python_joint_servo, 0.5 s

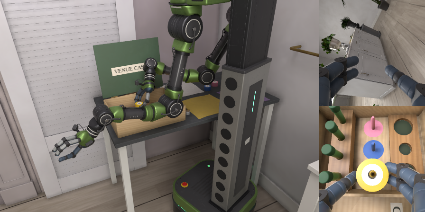R joints -53 22 88 48 -98 68, 345 314 85, 12 49 -87, 97 -23 0, 41, tips 0 -29 144, 12 29 147, -12 29 146. L joints 79 7 98 6 -66 20, 193 843 106, 2 98 -22, 31 -21 -93, 44, tips 0 31 146, 12 -30 147, -12 -30 146. Torso joints 589. Base. Camera -662 1035 715, 67 -58 -46, -67 -74 -4
right.servo_j([-0.927, 0.384, 1.537, 0.846, -1.709, 1.184])
right.gripper.move(0.041)
right.move_thumb(0.000, -0.029, 0.144)
right.move_index(0.012, 0.029, 0.147)
right.move_middle(-0.012, 0.029, 0.146)
left.servo_j([1.372, 0.129, 1.718, 0.102, -1.147, 0.341])
left.gripper.move(0.044)
left.move_thumb(0.000, 0.031, 0.146)
left.move_index(0.012, -0.030, 0.147)
left.move_middle(-0.012, -0.030, 0.146)
torso.move(0.589)
base.move(0.000, 0.000, 0.000)

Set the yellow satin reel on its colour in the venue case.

right.servo_j([-0.926, 0.377, 1.515, 0.843, -1.688, 1.161])
right.gripper.move(0.026)
right.move_thumb(0.000, -0.014, 0.140)
right.move_index(0.012, 0.016, 0.144)
right.move_middle(-0.012, 0.017, 0.144)
left.move_thumb(0.000, 0.031, 0.145)
left.move_index(0.012, -0.031, 0.147)
left.move_middle(-0.012, -0.031, 0.147)
